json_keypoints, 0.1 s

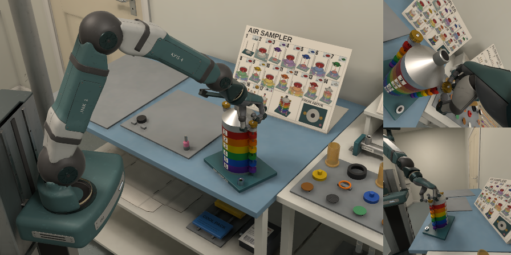R 480 375 202, 18 -12 -98, 54 84 0, 19, tips 16 23 106, 17 70 108, 6 44 74. Base. Camera 658 -908 1085, -23 80 -56, 97 24 -6
{"arm": {"points": [458.4, 389.2, 318.9, 469.8, 358.9, 201.8, 490.6, 391.5, 201.8], "thumb": [16.4, 23.3, 106.2], "index": [16.9, 70.4, 108.0], "middle": [6.3, 43.5, 74.2]}, "base": [0.0, 0.0, 0.000]}

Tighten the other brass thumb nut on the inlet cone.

{"arm": {"points": [456.4, 389.9, 318.4, 470.5, 358.7, 201.7, 490.6, 392.0, 201.7], "thumb": [16.4, 23.4, 105.8], "index": [17.0, 70.3, 108.0], "middle": [6.3, 43.5, 74.3]}}
